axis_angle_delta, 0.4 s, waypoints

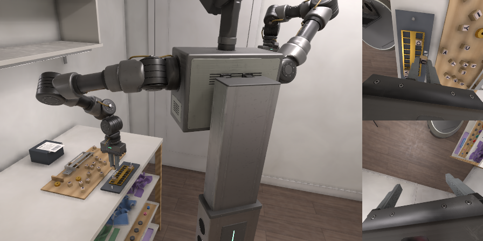R 419 -447 491, 0 0 -100, 0 100 0, 110. L 273 406 72, 0 0 -100, 62 78 0, 17. Base. Camera -763 423 742, 87 -29 -39, -29 -95 4

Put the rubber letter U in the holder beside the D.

right position: 0.0 0.0 0.0
left position: -2.0 -0.5 -1.6; rotation: -0.03 0.04 1.00 7.5; gripper: 1.3
base: 0.0 0.0 0.0
